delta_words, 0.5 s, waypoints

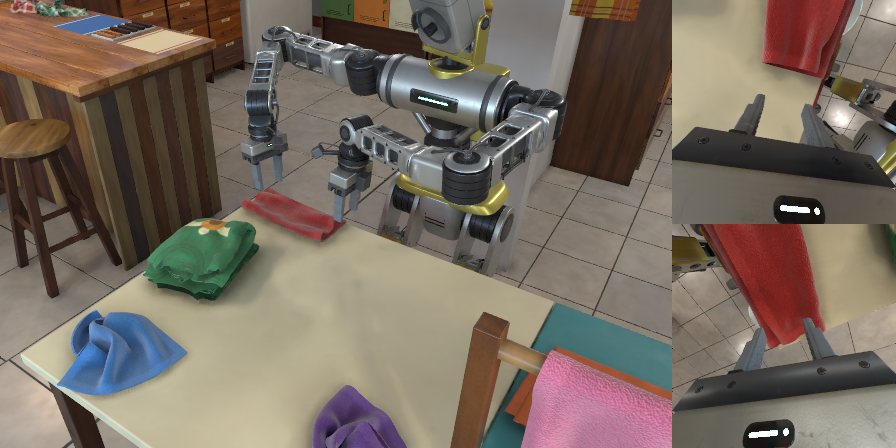R -168 742 1290, 6 100 -6, -73 0 -69, 52. L 28 731 1135, -9 100 3, 57 3 82, 52. Base. Camera 1659, 0 56 83, 100 -1 0

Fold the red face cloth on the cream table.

R right 23 up 22 near 27 tipaway 3 cw 18 tipleft 2 L right 39 up 35 near 77 tipnear 4 cw 2 tipright 2 B500500500
